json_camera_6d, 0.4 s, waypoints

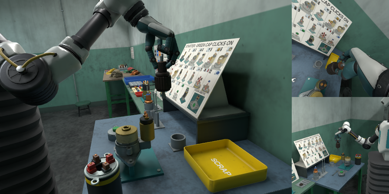R 48 -100 547, 7 96 26, 100 -8 4, 19, tips 15 30 124, 23 64 125, 6 65 125, -11 43 56, -22 41 51. Base. Camera 361, -7 -96 -25
{"arm": {"position": [0.048, -0.100, 0.547], "rotation": [-0.063, -0.253, 0.966, 0.995, -0.085, 0.043], "gripper": 0.019, "thumb": [0.015, 0.030, 0.124], "index": [0.023, 0.064, 0.125], "middle": [0.006, 0.065, 0.125], "ring": [-0.011, 0.043, 0.056], "little": [-0.022, 0.041, 0.051]}, "base": [0.000, 0.000, 0.000]}

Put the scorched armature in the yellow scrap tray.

{"arm": {"position": [0.048, -0.103, 0.547], "rotation": [-0.063, -0.251, 0.966, 0.995, -0.086, 0.043], "gripper": 0.004, "thumb": [0.019, 0.062, 0.111], "index": [0.021, 0.049, 0.120], "middle": [0.005, 0.049, 0.118], "ring": [-0.011, 0.043, 0.056], "little": [-0.022, 0.041, 0.051]}, "base": [-0.007, -0.051, 0.096]}
